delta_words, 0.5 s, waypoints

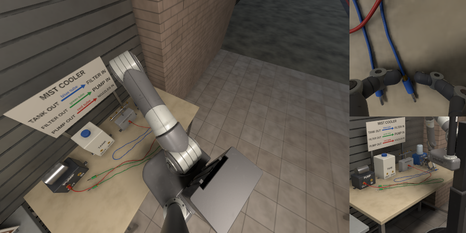R -168 916 556, 0 100 0, -65 1 76, 21, tips 0 -23 157, 30 124 157, 0 21 159, -30 124 157. Base. Camera 918, 0 84 53, 100 0 0

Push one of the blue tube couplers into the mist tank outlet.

R down 4 tipaway 0 close 10t500506501i500500500m500495501r500501500 B500500500
